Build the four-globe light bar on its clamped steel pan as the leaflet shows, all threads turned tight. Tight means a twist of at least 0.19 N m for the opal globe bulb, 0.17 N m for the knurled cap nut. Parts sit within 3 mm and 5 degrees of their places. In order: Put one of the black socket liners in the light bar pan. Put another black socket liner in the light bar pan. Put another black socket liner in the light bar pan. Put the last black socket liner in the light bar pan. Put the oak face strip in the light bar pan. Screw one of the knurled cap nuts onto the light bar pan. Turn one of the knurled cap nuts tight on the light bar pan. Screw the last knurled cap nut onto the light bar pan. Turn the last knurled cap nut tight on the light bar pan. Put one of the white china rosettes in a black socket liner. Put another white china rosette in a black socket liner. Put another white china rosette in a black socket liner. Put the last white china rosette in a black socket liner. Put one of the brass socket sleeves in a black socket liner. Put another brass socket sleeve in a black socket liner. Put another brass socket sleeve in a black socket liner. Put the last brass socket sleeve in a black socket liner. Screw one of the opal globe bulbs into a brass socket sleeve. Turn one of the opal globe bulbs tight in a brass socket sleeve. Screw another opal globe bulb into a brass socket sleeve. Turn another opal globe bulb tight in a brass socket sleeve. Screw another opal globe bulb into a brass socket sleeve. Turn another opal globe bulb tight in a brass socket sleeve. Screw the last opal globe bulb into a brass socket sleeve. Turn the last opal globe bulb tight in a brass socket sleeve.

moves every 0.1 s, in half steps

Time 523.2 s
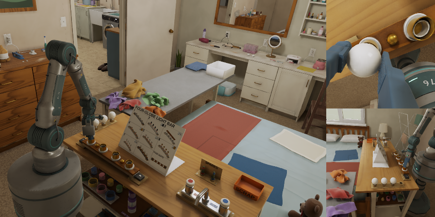C528 R408742598501600500508500400053e390594558

R469506505502626502500
R471506512503626504500
R477506517503624503500
R481506522501624502500
R486506526501626501500
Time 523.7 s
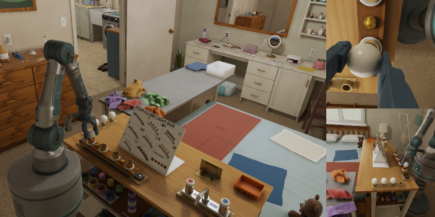C528 R402742601500600500422500438053e388594560

R492506528502626501500
R498506529504624501500
R504506529504624500500
R511506527502626500500
R516506524503626501500
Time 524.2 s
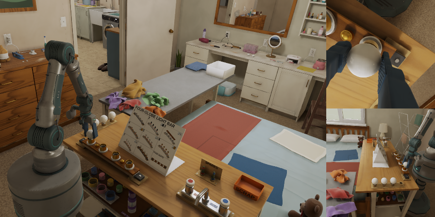C528 R401743608500600499414501551053e388596564

R521506520503624501500
R525506515503624500500
R528506509503626499500
R529506503503626499500
R529506497502624498500
